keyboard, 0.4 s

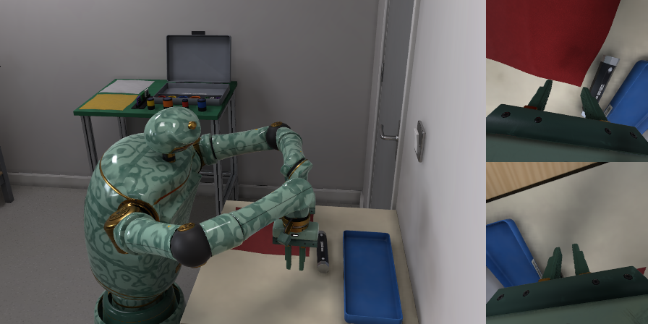R 111 823 1079, 0 100 0, -98 0 19, 22. L 130 857 1284, -1 100 0, 100 1 -9, 56. Base. Camera 933, -1 44 90, 100 3 0

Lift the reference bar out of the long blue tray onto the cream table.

L> d46 f2 s12 e1
